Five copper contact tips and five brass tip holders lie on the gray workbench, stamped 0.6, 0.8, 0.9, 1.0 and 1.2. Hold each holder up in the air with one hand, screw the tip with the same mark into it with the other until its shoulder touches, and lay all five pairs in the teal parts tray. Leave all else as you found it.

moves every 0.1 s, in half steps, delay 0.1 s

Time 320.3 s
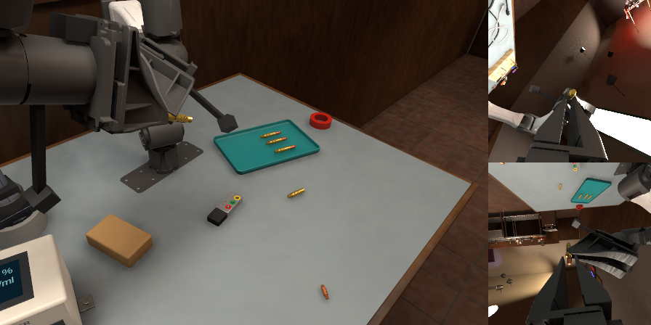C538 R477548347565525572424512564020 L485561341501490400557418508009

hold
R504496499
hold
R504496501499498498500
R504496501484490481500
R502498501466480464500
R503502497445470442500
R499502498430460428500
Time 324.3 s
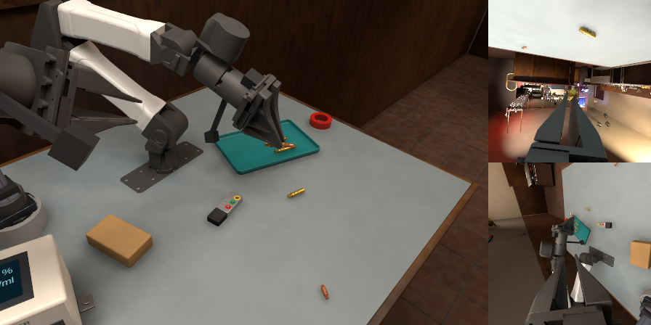C538 R472543340557540571485591460020 L525602390581549468541492591009

L490544609492422531500
L480540608492420529500
L470536606493420525500
L462530604496418524500
L455524600498420522500
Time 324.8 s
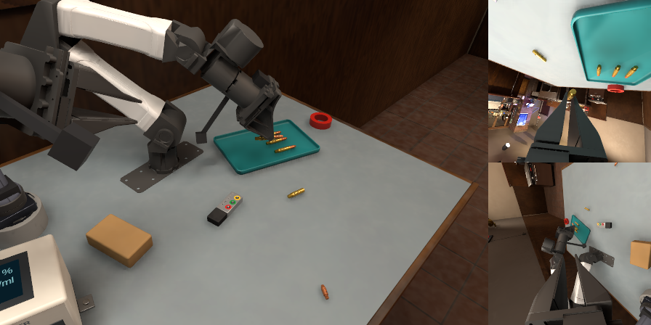C538 R472543340557540571485591460020 L520612413573568511484501599009

L450522594499422518500
L451528584500430515500
L463542563502446509500
L476558537503466505500
L485564519501482504500
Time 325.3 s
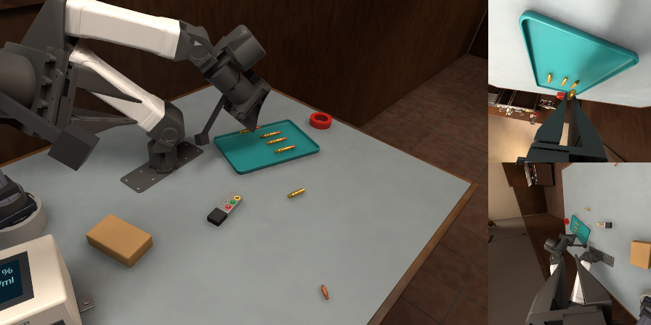C538 R472543340557540571485591460020 L511619430549576543437497578009

L490554508501492502500
L497540505
L497530503
L499524502
L497520503
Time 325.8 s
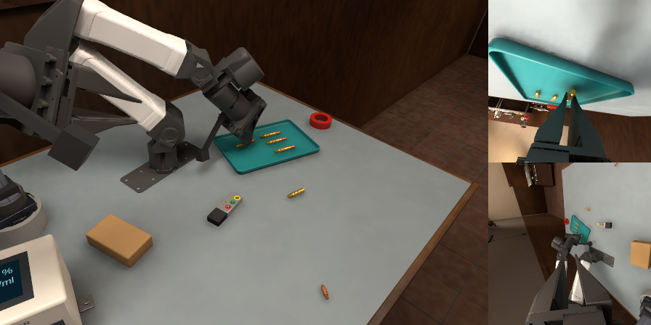C538 R472543340557540571485591460020 L509629432546577545434495575009

hold
L496510501
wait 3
L490506499
L492504500499500504513
L490502499
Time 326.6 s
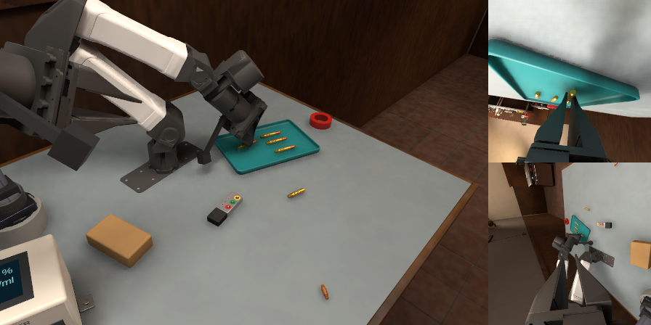C538 R472543340557540571485591460020 L510630432547575546434496575009

hold
L492502500
L494500500
L496492501
L499478502
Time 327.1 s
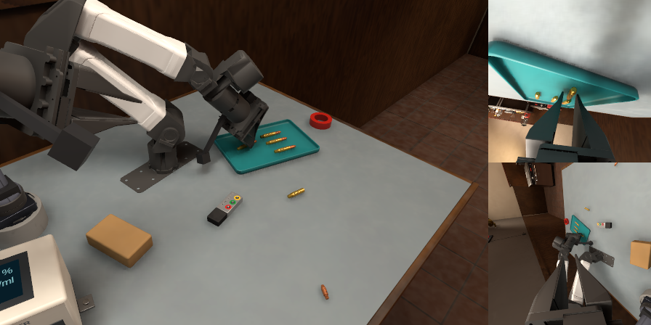C538 R472543340557540571485591460020 L509630432547576545434496575022

L506454500500500500500
L513434497500504500508
L521420489501512502500
L531416475502524509500
L547422456501542519500
